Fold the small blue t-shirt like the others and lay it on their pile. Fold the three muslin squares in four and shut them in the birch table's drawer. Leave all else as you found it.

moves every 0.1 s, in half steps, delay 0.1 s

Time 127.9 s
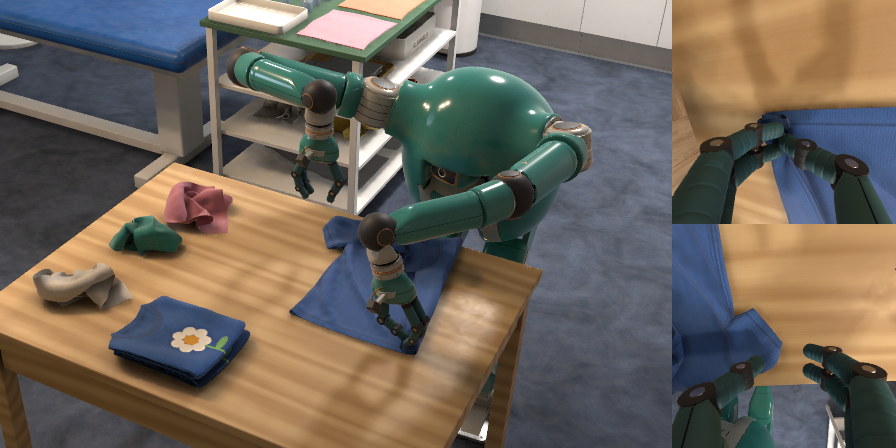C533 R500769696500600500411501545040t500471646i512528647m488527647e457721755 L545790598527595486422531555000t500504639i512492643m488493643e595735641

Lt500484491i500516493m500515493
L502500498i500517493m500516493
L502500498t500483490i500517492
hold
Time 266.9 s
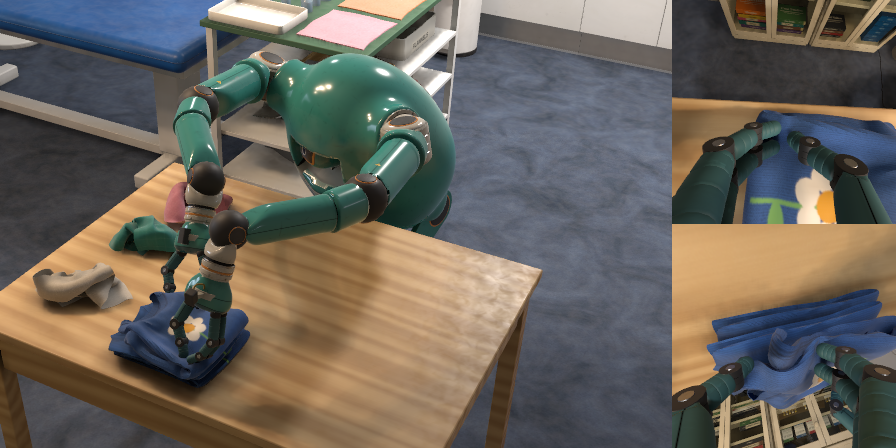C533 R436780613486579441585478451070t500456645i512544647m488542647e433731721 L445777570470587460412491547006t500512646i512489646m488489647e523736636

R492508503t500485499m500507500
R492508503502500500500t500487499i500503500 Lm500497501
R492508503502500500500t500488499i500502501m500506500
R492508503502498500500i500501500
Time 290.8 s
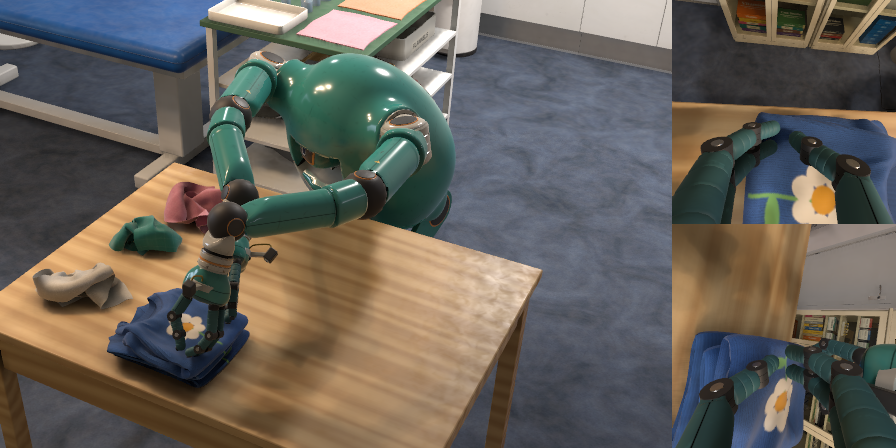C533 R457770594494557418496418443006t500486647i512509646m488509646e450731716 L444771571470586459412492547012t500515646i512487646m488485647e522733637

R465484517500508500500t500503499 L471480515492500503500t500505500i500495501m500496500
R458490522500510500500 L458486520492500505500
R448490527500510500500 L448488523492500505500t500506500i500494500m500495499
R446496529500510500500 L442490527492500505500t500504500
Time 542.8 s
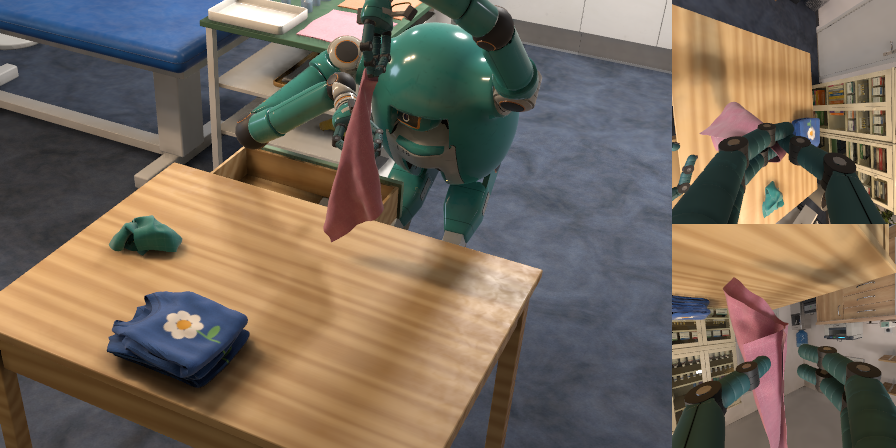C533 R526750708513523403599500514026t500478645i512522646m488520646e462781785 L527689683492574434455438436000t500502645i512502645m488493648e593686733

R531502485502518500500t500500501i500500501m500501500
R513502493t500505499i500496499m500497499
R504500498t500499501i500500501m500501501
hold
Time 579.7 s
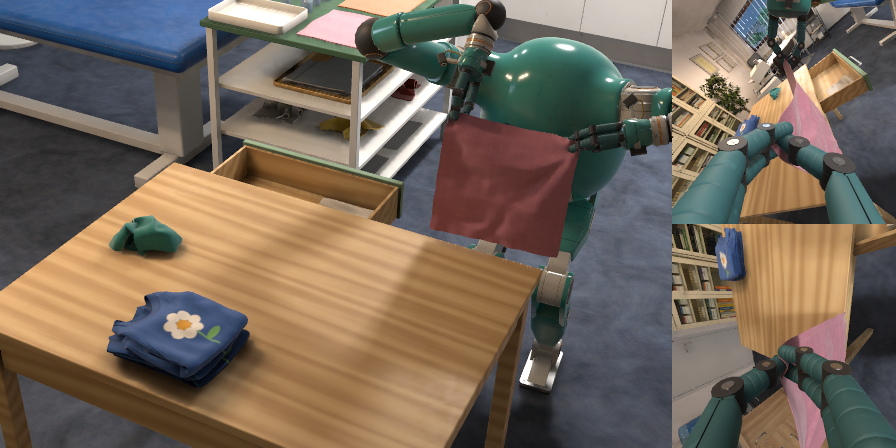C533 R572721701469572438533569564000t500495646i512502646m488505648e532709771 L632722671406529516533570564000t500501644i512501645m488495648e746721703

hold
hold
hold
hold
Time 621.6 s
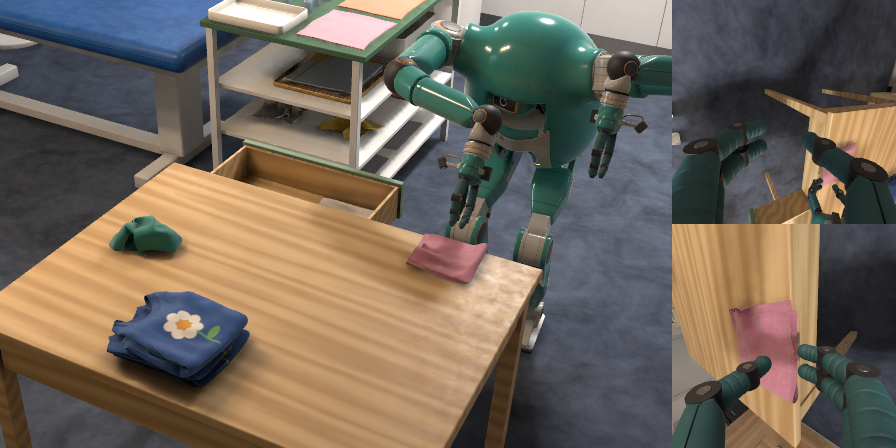C533 R578784692471577444535564569025t500479644i512521646m488521646e553740786 L657759709481591463459458419036t500527646i512474647m488475647e740719749

Ri500501501m500501501
hold
R500500500
hold
R498508496
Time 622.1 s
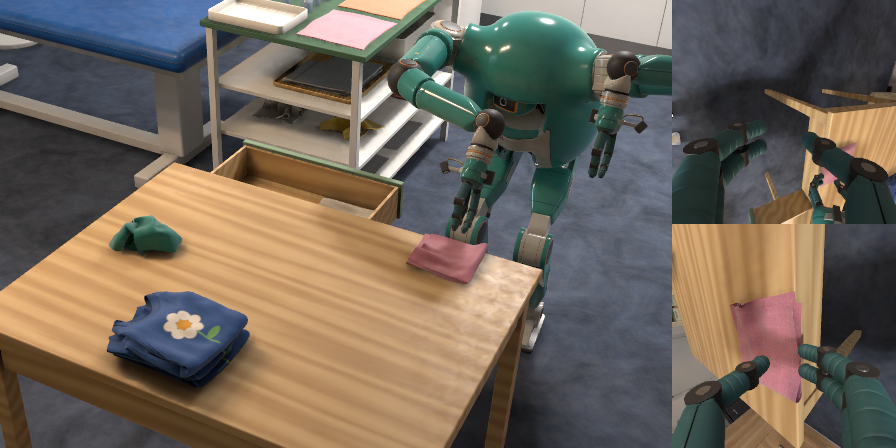C533 R578784691471577443535564568029t500476646i512523647m488523647e554740785 L657759709481591463459458419036t500527646i512474647m488475647e740719749

R495518492
R495526488
R495530486
R495530488
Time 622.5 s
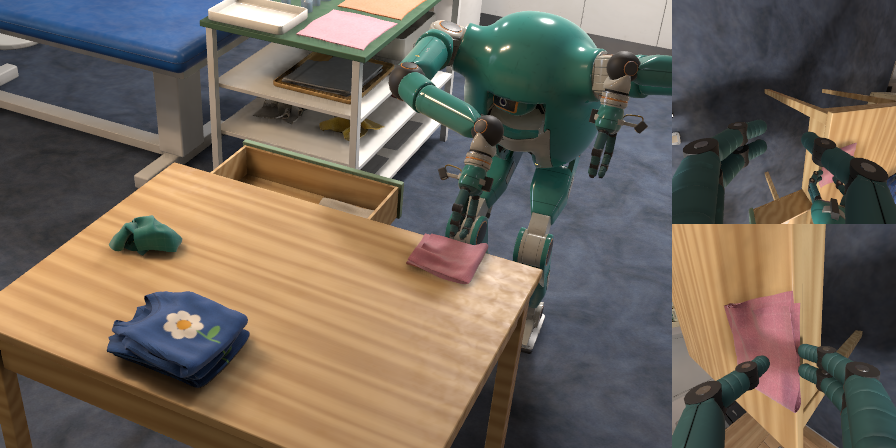C533 R577789689471577443535564568029t500476646i512522647m488522647e555743785 L657759709481591463459458419036t500527646i512474647m488475647e740719749

R495524492498498500500
R497518494
R498516496500500500500
R498514498
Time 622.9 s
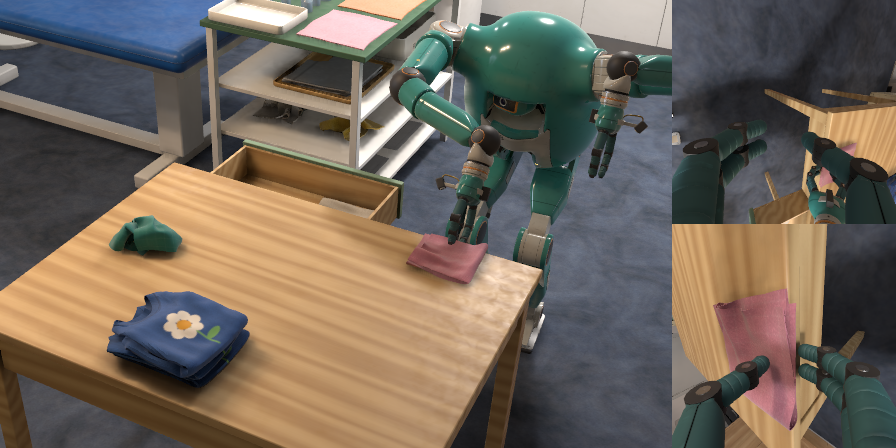C533 R576794687471576442534564568029t500476646i512522647m488522647e555746784 L657759709481591463459458419036t500527646i512474647m488475647e740719749

R498510498
hold
R500502500
hold
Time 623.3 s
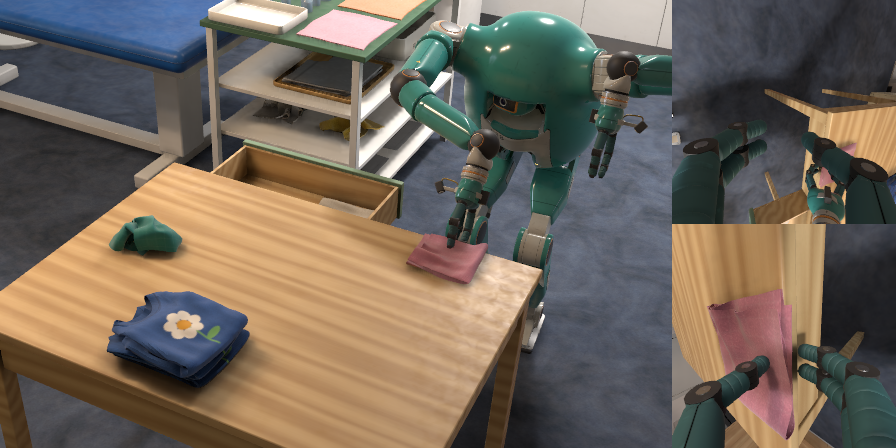C533 R576795687471577442534564568029t500476646i512522647m488522647e555746784 L657759709481591463459458419036t500527646i512474647m488475647e740719749

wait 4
R500500498
hold
hold
hold
R500502502
R500502502498500500500
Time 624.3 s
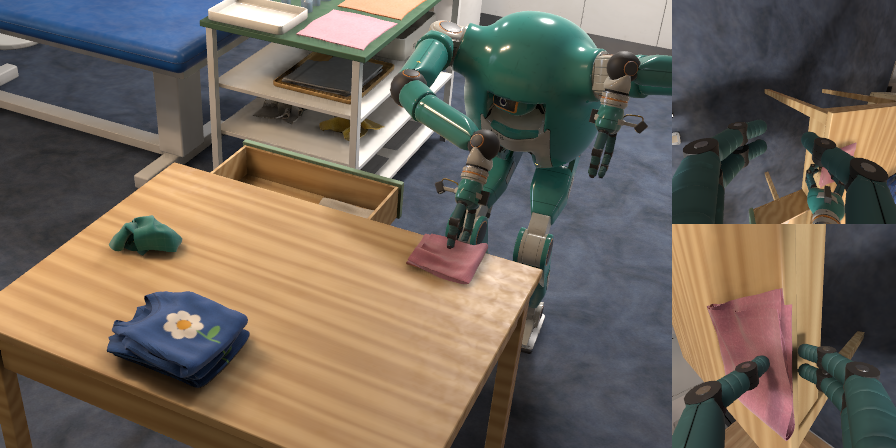C533 R576795687471577443534564568029t500476646i512522647m488522647e556746784 L657759709481591463459458419036t500527646i512474647m488475647e740719749

R500504504
R502504504498500500500
hold
Rt500502499
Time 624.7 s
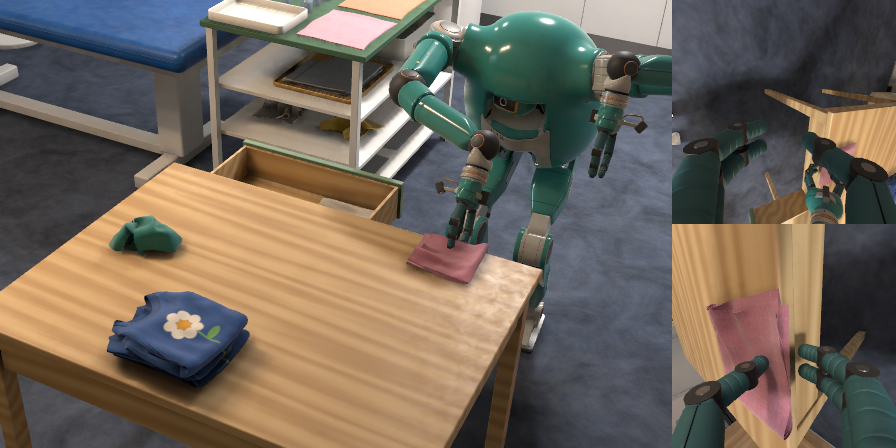C533 R576796687471576441534565567030t500475646i512522647m488522647e555747785 L657759709481591463459458419036t500527646i512474647m488475647e740719749

hold
hold
R500504500498502502500
R502506502494502504500t500503500
R502506504491500507500
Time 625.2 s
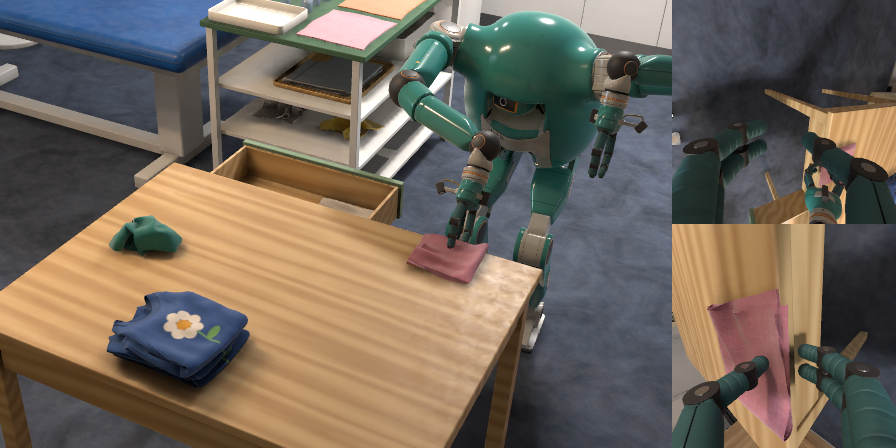C533 R576796687470574440534567566030t500475645i512522647m488522647e555747785 L657759709481591463459458419036t500527646i512474647m488475647e740719749

R503508506489500507500
R503508506487500507500t500504499
R503508506487500507500
R503508506487500507500
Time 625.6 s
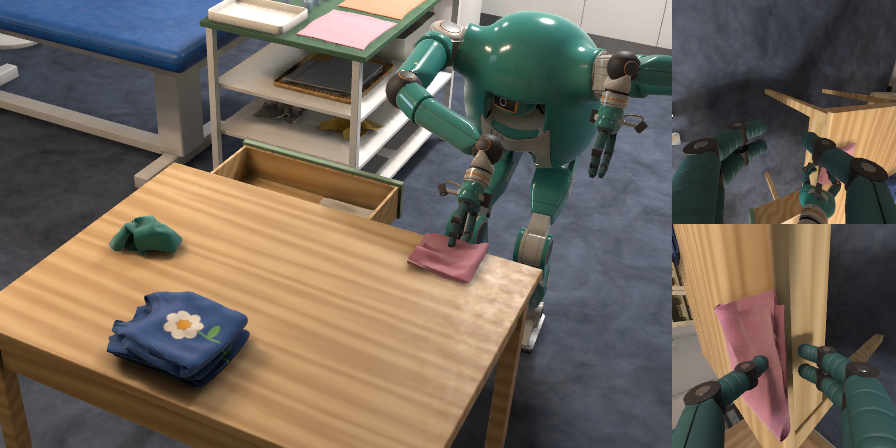C533 R577796688465566433530575558030t500475646i512522647m488522647e552749786 L657759709481591463459458419036t500527646i512474647m488475647e740719749

R503508506487500507500t500504499e494502503
R504508506487500507500t500505499
R504508506487500507500
R503508506487500507500t500505498
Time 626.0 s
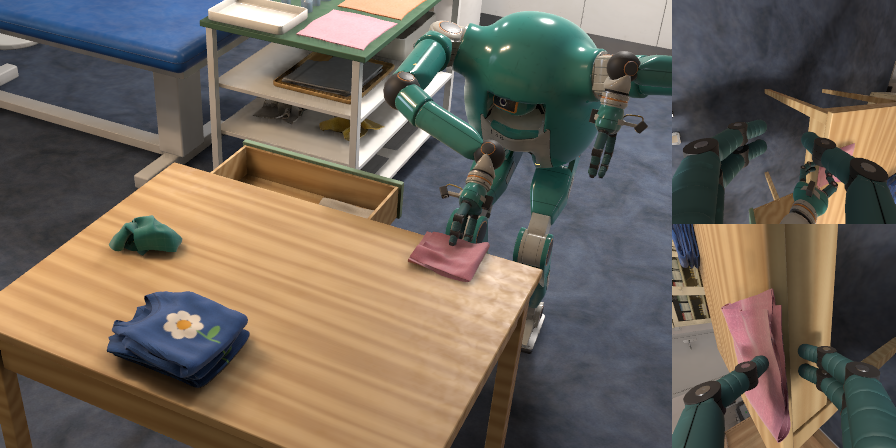C533 R577797689462556427526583550030t500476646i512522647m488522647e551750786 L657759709481591463459458419036t500527646i512474647m488475647e740719749

R503508506487500507500
R503508506487500507500t500505498
R503508506487498507500
R503508506488498505500
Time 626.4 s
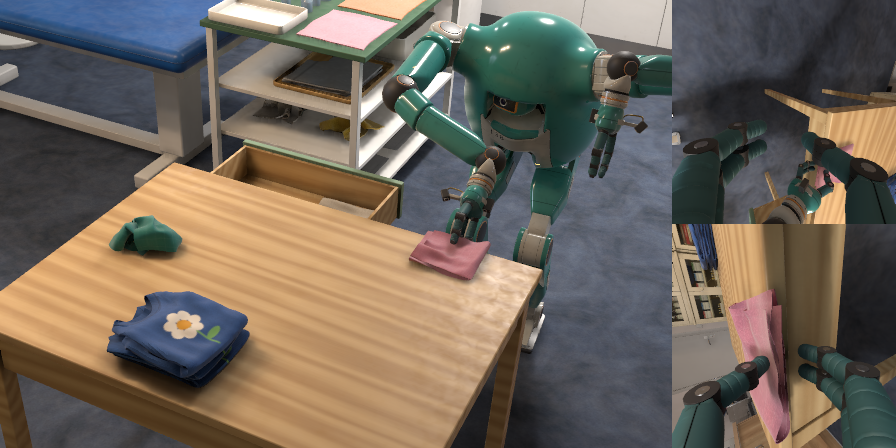C533 R578797690459546421521589541029t500476645i512522647m488522647e551752787 L657759709481591463459458419036t500527646i512474647m488475647e740719749

R502506504492500503500t500505499
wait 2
R500504500t500502500i500499500
R500502500t500504499i500497499m500497499
R500500500502498500500t500499500i500496500m500496500
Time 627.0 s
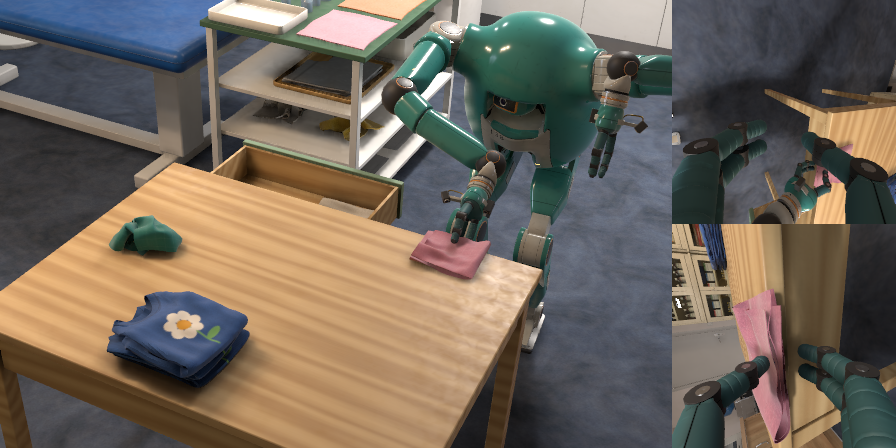C533 R578797691458542419519591538028t500476645i512522647m488522647e550753787 L657759709481591463459458419036t500527646i512474647m488475647e740719749

R500498498504498500500t500503499i500498499m500498499
R500496498t500508498i500495499m500495499
R500492500502500498500t500507500i500496500m500496500
R500492500502500498500t500503501
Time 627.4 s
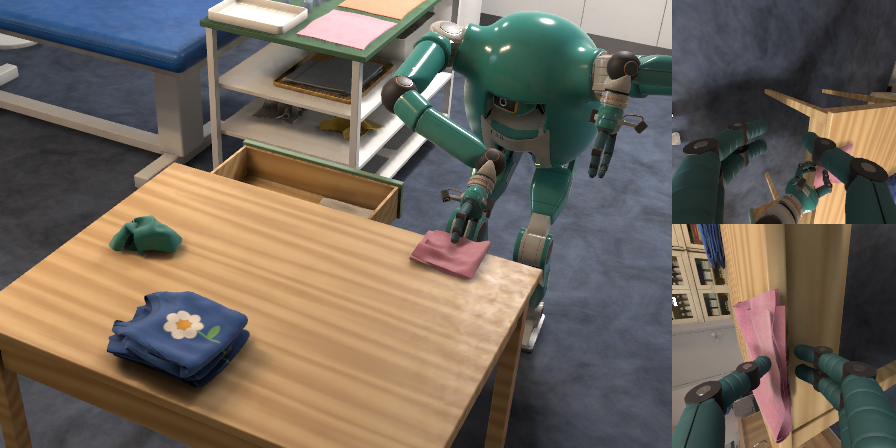C533 R578796690459544420520590539020t500480645i512517646m488517646e550752787 L657759709481591463459458419036t500527646i512474647m488475647e740719749

R500492500t500503501i500497501m500497501
R500492500502500500500t500505500i500496500m500496500
R500492500t500505500i500495500m500495500
R500494500t500505500i500495500m500495500
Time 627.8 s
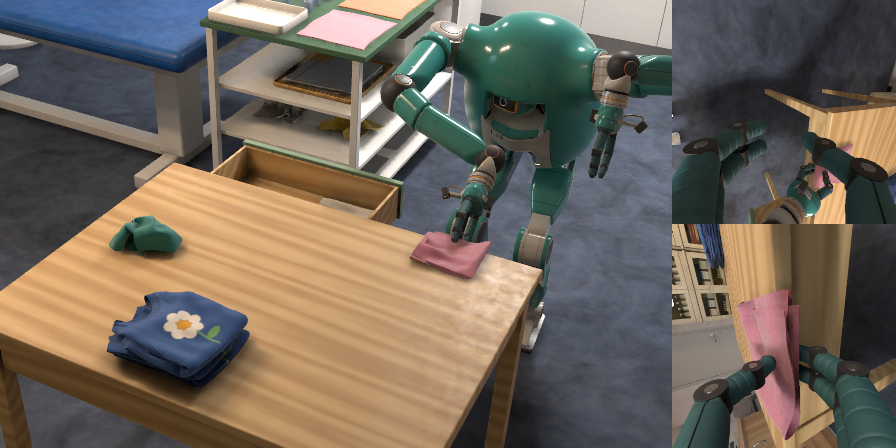C533 R578795691460545420520589541011t500485646i512513646m488513646e550751787 L657759709481591463459458419036t500527646i512474647m488475647e740719749

R500494502t500505500i500495500m500496500
Rt500505500i500495500m500495500
Rt500505500i500495500m500495500
Rt500506500i500495500m500495500
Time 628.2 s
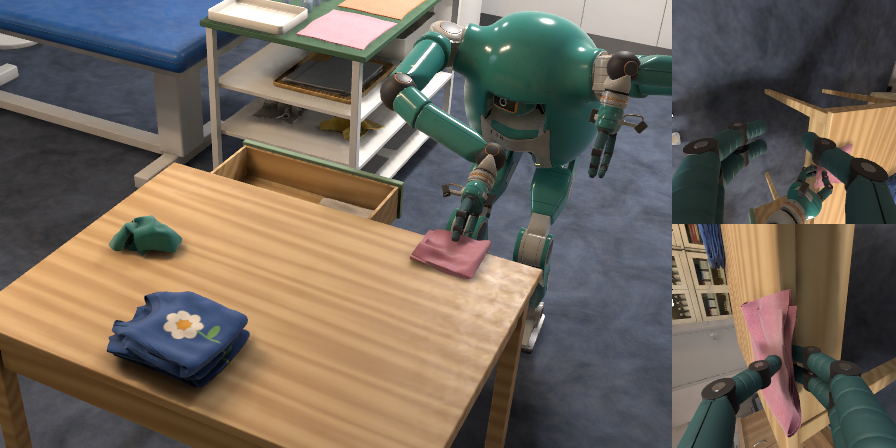C533 R578794691460545420520589541002t500489646i512508647m488508647e550750787 L657759709481591463459458419036t500527646i512474647m488475647e740719749

Rt500502499i500494499m500494499
Ri500493499m500493499
Ri500492499m500493499
Rt500510496i500494497m500495497
